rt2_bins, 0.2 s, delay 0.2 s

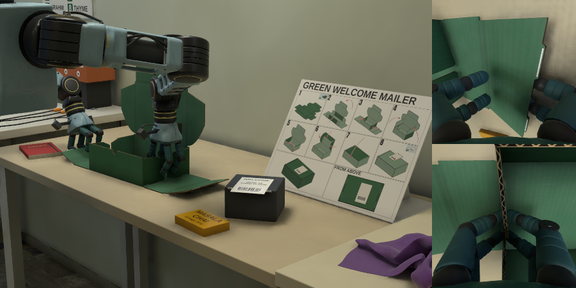R 460 -55 30, 0 0 -100, -4 100 0, 0, tips 18 -4 129, 19 10 128, -19 7 128, -19 -7 128. L 443 307 6, 2 -46 -89, -4 89 -46, 36, tips 18 26 110, 19 -26 111, -19 -26 110, -19 26 110. Base. Camera -624 -1462 524, 65 72 -23, 74 -67 -1

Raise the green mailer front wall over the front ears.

0 128 128 128 128 128 128 255 128 128 128 128 128 128 128 128 128 128 128 128 128 123 145 103 127 128 172 128 128 128 128 128 128 128 128 128 128 128 128 128 128 128
